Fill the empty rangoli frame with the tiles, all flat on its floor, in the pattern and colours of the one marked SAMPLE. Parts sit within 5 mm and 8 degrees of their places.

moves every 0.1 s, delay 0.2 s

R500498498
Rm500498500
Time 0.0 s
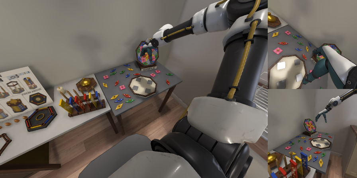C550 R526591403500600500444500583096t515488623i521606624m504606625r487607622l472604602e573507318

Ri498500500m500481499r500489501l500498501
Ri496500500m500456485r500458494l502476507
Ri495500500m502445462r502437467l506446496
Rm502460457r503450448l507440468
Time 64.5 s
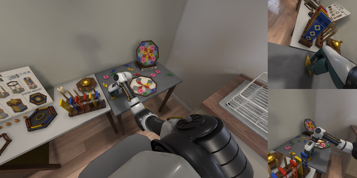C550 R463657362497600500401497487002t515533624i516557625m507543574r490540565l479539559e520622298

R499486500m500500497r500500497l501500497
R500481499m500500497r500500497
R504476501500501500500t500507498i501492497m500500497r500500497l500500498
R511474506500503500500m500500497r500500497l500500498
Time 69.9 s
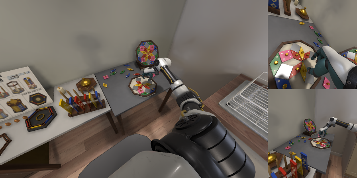C550 R533640400497600502411497545017t515524624i515570625m506543574r490540566l479539559e576600313

hold
B500497501
B501490505
B503479510
B505468516
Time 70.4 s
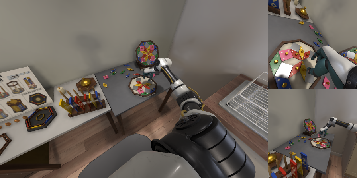C550 R534640400497600502411497545018t515524624i515570625m506544574r490540566l479539559e577600314

B507458520
B508452523
B509449525
B508450525
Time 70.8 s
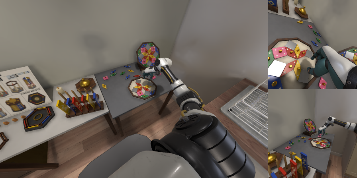C550 R534640400497600502411497546018t515524624i515570625m506544574r490540566l479539559e577600314

B507452523
B506458520
R499497497 B505467516
B504477512
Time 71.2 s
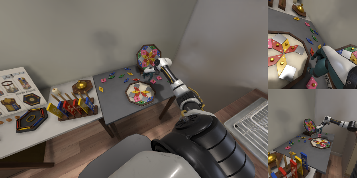C550 R533640399497600501411497545018t515524624i515570625m506544574r490540566l479539559e577600314

B502488506
hold
hold
hold
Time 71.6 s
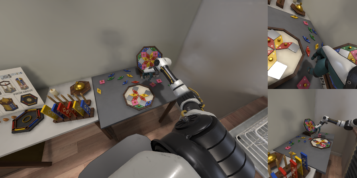C550 R532640399497600501411497545018t515524624i515570625m506544574r490540566l479539559e575600311

hold
hold
hold
hold
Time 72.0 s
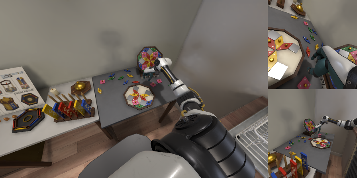C550 R534640400497600502411497545018t515524624i515570625m506544574r490540566l479539559e576600313

hold
hold
hold
R506500499500499500500
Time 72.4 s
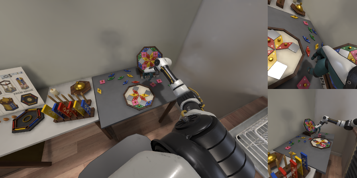C550 R533640400497600502411497545018t515524624i515570625m506544574r490540566l479539559e576600313

R512503500500498500500
R521506502500497500500
R526509502500496500500
R531509502500495500500
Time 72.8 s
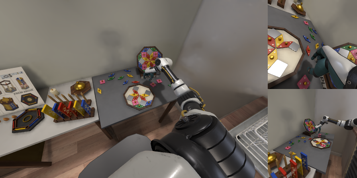C550 R538642400497600501410497543018t515524624i515570625m506544574r490540566l479539559e578598313

R530509502500495500500
R524507502500496500500
R517507500500497499500
R508512499
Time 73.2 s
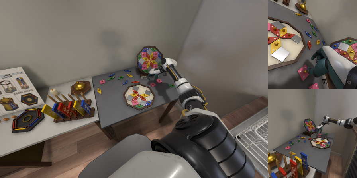C550 R549646402497600501407497537018t515524624i515570625m506544574r490540566l479539559e578595315

R502519498
R499515498
hold
R500498499
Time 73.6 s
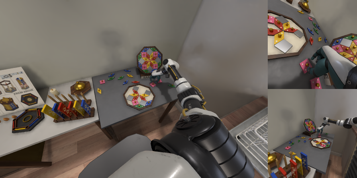C550 R551652402497600501407497536018t515524624i515570625m506544574r490540566l479539559e575596316

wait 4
R500497498
hold
hold
hold
R500502498t500504500i500496500
R500507498
R499509498t500504500i500496500
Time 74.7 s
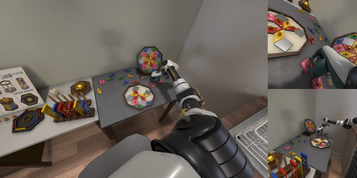C550 R552653402498600501407497536016t515525624i515569625m506544574r490540566l479539559e575596316

R499507499t500504500i500495500
Rt500504500
Ri500495500
Rt500504500i501495500
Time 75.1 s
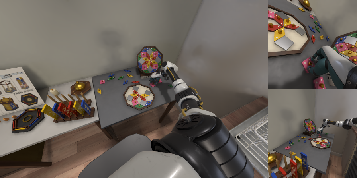C550 R552657402497600501407497536008t515530624i515563625m506544574r490540566l479539559e573597317

R500498498t500504500i501495500
Rt500504500i501495500
Rt500502500i500498500
R499498498t500503499i500496498m500500499
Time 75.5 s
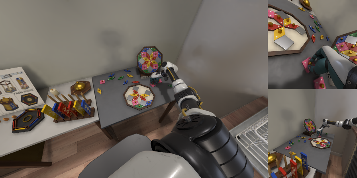C550 R552657402498600501407497536002t515534625i516558626m506544574r490540566l479539559e573597317

Rt501507498i501492497m500500497r500500497l501501498
Rt501508497
R500495498i501492498m500500497r500500497l501500497
R500492498m500500497r500500497l500500498
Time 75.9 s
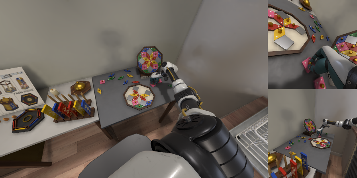C550 R552657402498600501407497536001t515534624i516557625m506544572r490540564l479540558e573597317

R500486498m500500497r500500497l500500498
R500480498500500501500m500500497r500500497l500500498
R497475496500501501500
R491474493500503500500m500500497r500501497l500501498
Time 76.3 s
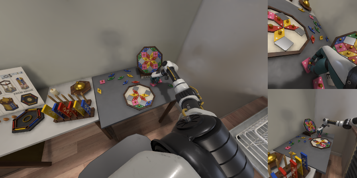C550 R552653402497600501407497536001t515534624i516557626m507544569r490540560l479540555e575596316

R483477489501506500500
R475482483500508500500m500500497l500501498
R468488479500510500500
R463493476500512500500m500500497r499501499l500501498
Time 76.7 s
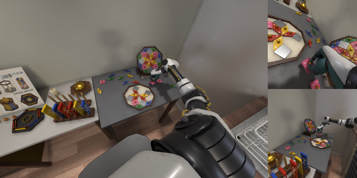C550 R544644397498600501410497544001t515534624i516557626m507544565r490541558l478541553e584595311

R462497476500512501500
R464500477500511501500
R469505481500510501500m500501499r500501499
R477509486500508500500
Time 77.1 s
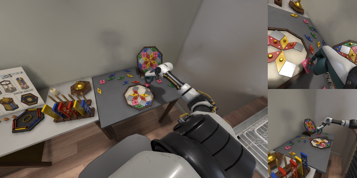C550 R530643388497600502419497558001t515534624i516557626m507544563r490542557l478542551e588599304

R486512491
R493513495
R498510498500500500500
R500504499
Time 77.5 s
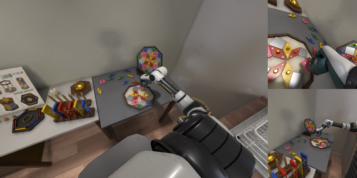C550 R525648385498600502422497562002t515534624i516557626m507545562r490542556l478542551e583606300

R500500499
hold
hold
R499500500500501500500
R499502500
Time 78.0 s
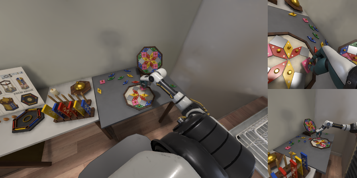C550 R525650385497600502422497562002t515534624i516557626m507545562r490542556l478542551e583607300

R499505500500501500500
R499506500
R499507499
R500505499
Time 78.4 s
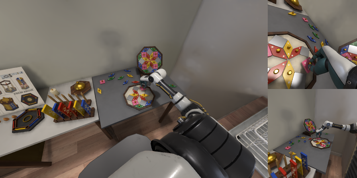C550 R525651386497600502423497563002t515534624i516557626m507545562r490542556l478542551e581609299

R500503499
hold
hold
hold
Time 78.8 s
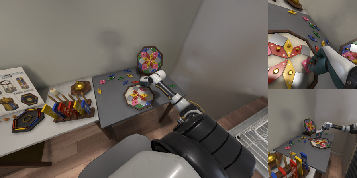C550 R525654386497600502423497563002t515534624i516557625m507545562r490542556l478542551e580610299

Rt500504499i501496499
R500498498t499500500i500499500
Rt500498500i500502500
R500497499t500496500i499504500
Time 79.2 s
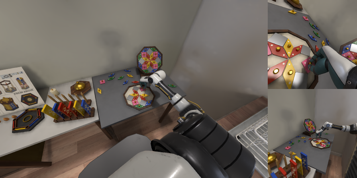C550 R525654386497600502423497563002t515534624i516557626m507545562r490542556l478542551e581610299

R499495499t500490500i499512499m500500502r500499502l500499501
R499491499t500491500m500499507r500497503l501497503
R499486499t500496500m500499505r500499506l501498505
R499482500i500502500m500499506r500500504
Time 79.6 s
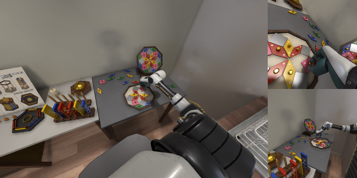C550 R525653386497600502423497563013t515527624i515565625m507545563r490541557l478541551e581609299

R493482503500503500500m499501504r500500503l500500502
R485486507500506500500r500500502l500500502
R474490513500510500500m500500502r500500502
R466493518500513500500m500500502r500500502
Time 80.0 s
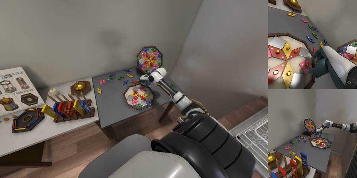C550 R523647386497600502424497565017t515525624i515570625m506544571r490540562l478539556e579609301

R458495522500516500500r500500502l501500502
R454497524500517499500m500500502r500500502
R452498525500518499500l500500502
R453499525501518499500r500500501l500500501
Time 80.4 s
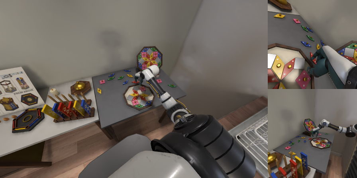C550 R510645394497600502438497578017t515525624i515570625m506544573r490540565l479539558e553618305

R456503523501518500500m500499501
R461508520501516500500
R469515515501512499500
R478519510501508499500
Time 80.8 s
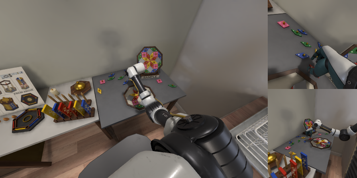C550 R492646404498600502458497591017t515525624i515570625m506543574r490540566l479539560e527616308

R489515505
R496505501501502500500
hold
hold
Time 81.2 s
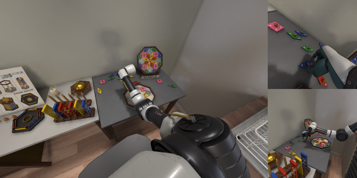C550 R484653408499600502468497595016t515525624i515569625m506543574r490540566l479539560e520613309

hold
R500503499t500504500i500497500
R500508499
R500509499t500504500i500496500
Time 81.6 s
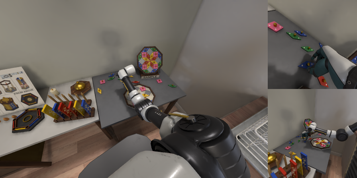C550 R484653408499600503468497595016t515525624i515569625m506543574r490540566l479539560e520614309

R500507499t500503500i500496500
R500503499t500503500
Rt500503500i500496500
Rt500503500i500496500
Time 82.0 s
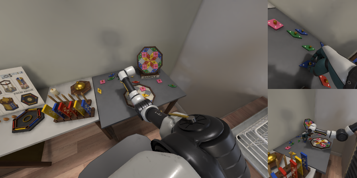C550 R484656408499600503468497595009t515530624i515565625m506543574r490540566l479539560e520614308

R500498498t500503500i500496500
Rt500503500i500496500
Rt500503500i501496500
Rt500504500i500499500
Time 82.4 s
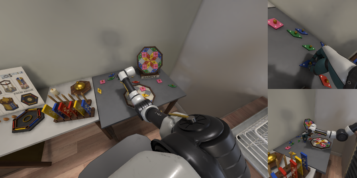C550 R484657408499600503468497595003t515533624i516560625m506543574r490540566l479539560e520614308

Rt500503499i500497499m500500499
Rt501507497i501493497m500500497r500500497l500500498
R500496499i502491497l501500497
R500492499t500508498m500500497r500500497
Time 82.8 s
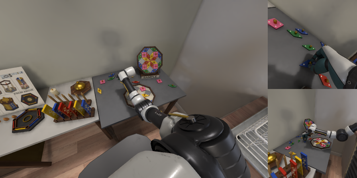C550 R484657408499600503468497595001t515535624i516559625m506543573r490540565l479539559e520614308

R500485498i501493498m500500497r500500497l501501497
R500479498t501508498m500500497r500500497
R500476496500498500500m500500497r500500497l500500498
R501475493500496500500m500500497r500500497l500500498
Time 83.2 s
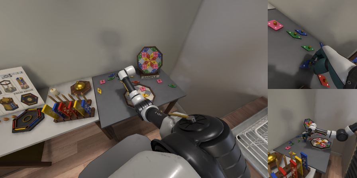C550 R484652408499600503468497595001t514535624i516558625m507543569r490540561l479540555e520614309

R503477487500492500500
R504482481500488500500t502507498i501492498m500500497r500501497l500501498
R505488476500485500500
R505493472500482500500
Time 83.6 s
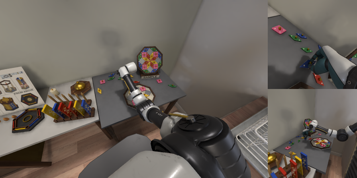C550 R486644402499600503456497590001t515535624i516558625m507544566r490541558l479540553e524616308

R506496471500481500500m500501498r499501499l500501499
R506498470499480500500
R506499470499480500500
R505498470500481500500m500501499r500502499
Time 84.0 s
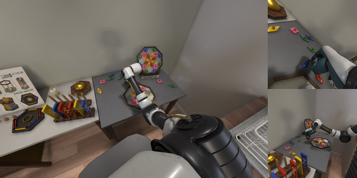C550 R488643392498600503437497577001t515535624i516558625m507544564r490542557l478541551e533620303

R505498470500481500500
R506498470500480500500
R506499470499480501500
R506498470499481501500
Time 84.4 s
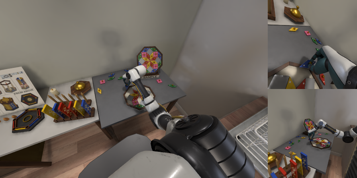C550 R490643379498600503416497555001t515535624i516558625m507545563r490543556l478541551e544623300

R506498470499481500500
R506498471500481500500
R506499471500481500500
R506499470499481500500
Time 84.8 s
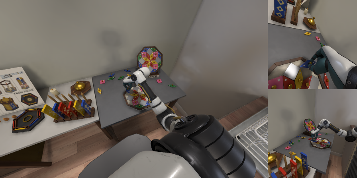C550 R492643369497600502406497534001t515535624i516558625m507545563r490543556l478541551e554622298

R505498470499480500500
R505498471499480500500
R505500472500481500500
R505502474500484500500
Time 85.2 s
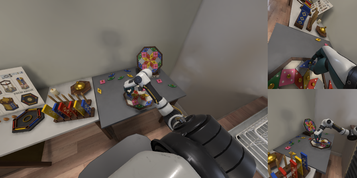C550 R495643357497600500400497507001t515535624i516558625m507545563r490543556l478541551e563621296

R504505478500486500500
R502509483499489500500
R501513489499493500500
R500513495t503507498
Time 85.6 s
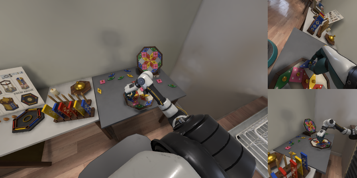C550 R497645349497600500401497486001t515535624i516558625m507545563r490543556l478541551e567620294

R500510498
hold
hold
hold
